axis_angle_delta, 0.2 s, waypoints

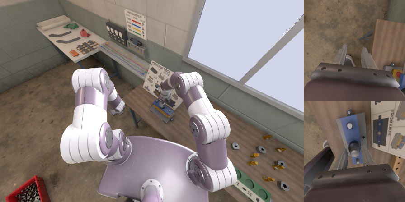R 479 23 161, 1 0 -100, 86 -51 1, 42. L 321 344 193, 23 35 -91, 83 -55 0, 44. Base. Camera 12 17 904, 53 11 -84, 21 -98 0

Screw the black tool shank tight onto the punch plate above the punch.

right position: -0.2 -0.2 3.4; rotation: -0.47 0.87 0.16 0.1
left position: 0.0 0.0 0.0
base: 0.0 0.0 0.0
